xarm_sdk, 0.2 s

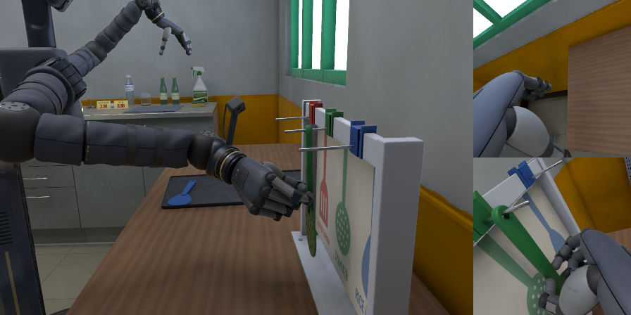R 409 -757 170, 80 -47 -37, -49 -87 4, 6, tips 18 32 106, 18 61 108, 7 44 68, -10 42 60, -21 40 55. L 527 308 438, 0 0 -100, -100 0 0, 96, tips 15 12 123, 21 -106 124, 4 -106 125, -13 -107 122, -28 -104 102. Base. Camera 59 -1209 377, 42 87 -24, 90 -44 -3
right.set_servo_cartesian([409.5, -757.3, 170.1, 174.0, -67.9, -23.9])
right.set_gripper_position(51)
right.move_thumb(18.1, 31.8, 106.3)
right.move_index(17.9, 61.0, 108.4)
right.move_middle(6.5, 44.1, 67.9)
right.move_ring(-10.4, 41.6, 60.1)
right.move_little(-21.4, 39.9, 54.5)
left.set_servo_cartesian([527.1, 308.0, 438.1, 180.0, 0.0, -90.0])
left.set_gripper_position(850)
left.move_thumb(15.1, 12.0, 123.1)
left.move_index(21.1, -105.7, 124.2)
left.move_middle(4.0, -106.2, 125.3)
left.move_ring(-12.5, -106.9, 121.5)
left.move_little(-28.1, -104.4, 102.2)
base.move(0.0, 0.0, 0.0)

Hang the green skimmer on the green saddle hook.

right.set_servo_cartesian([409.4, -757.7, 168.9, 174.1, -67.9, -24.0])
right.set_gripper_position(93)
right.move_thumb(18.1, 28.2, 107.2)
right.move_index(17.9, 64.6, 108.3)
right.move_middle(6.5, 44.2, 67.4)
right.move_ring(-10.6, 41.7, 60.1)
right.move_little(-20.8, 39.8, 54.5)
left.set_servo_cartesian([527.4, 307.7, 438.1, 180.0, 0.0, -90.0])
base.move(-0.2, 0.0, 0.0)
